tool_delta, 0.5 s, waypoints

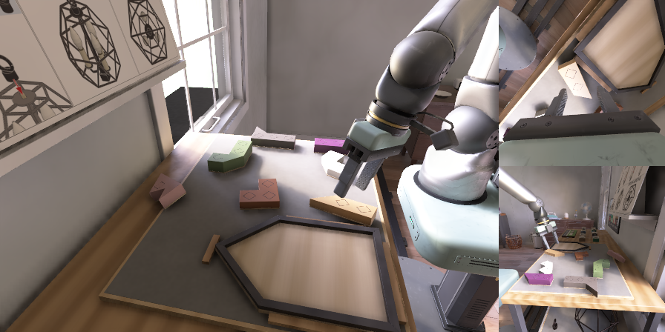R 178 311 428, -27 96 0, -77 -22 -60, 57. Base. Camera 392, -1 53 85, 100 2 0

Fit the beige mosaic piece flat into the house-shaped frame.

R507490528511488466500 B500500500
